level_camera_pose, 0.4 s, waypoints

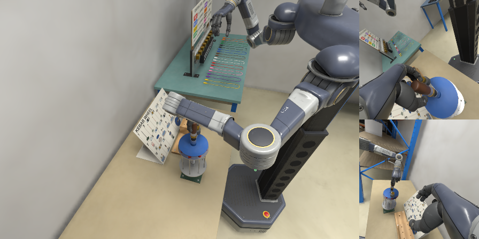R 201 381 992, -3 91 -42, -82 -26 -50, 56, tips 15 11 124, 24 82 125, 7 82 126, -10 40 66, -21 39 60. L 38 629 586, 0 100 -1, -52 -1 -85, 37, tips 15 -21 124, 24 -73 125, 6 -73 126, -10 -40 65, -22 -39 59. Base. Camera 1753, -3 71 71, 100 4 0
R550595498497591458418474450056t500500500i500500500m500500500r500500500l500500500 L510657396500600499448499415037t500500500i500500500m500500500r500500500l500500500 B500500500

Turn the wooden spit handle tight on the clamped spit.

Rr500500499 L510657397500600499506499400037r500499500l501500501
